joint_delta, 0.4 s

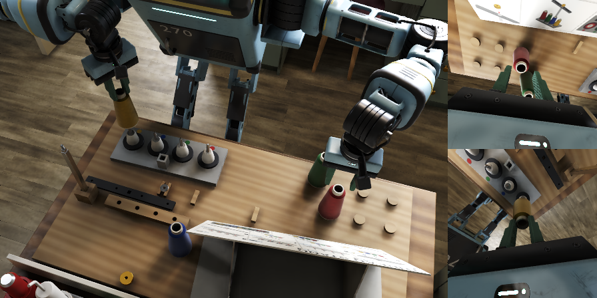R joints 137 30 -88 117 109 -93 28, 396 -85 231, 0 0 -100, 86 -50 0, 25. L joints 135 81 -101 107 95 -94 27, 438 467 154, 1 -2 -100, 2 -100 2, 45. Torso joints 386. Base. Camera 985 360 966, -56 -17 -81, -30 95 0

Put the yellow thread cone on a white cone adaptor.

R463502477517453525507475 B500500500
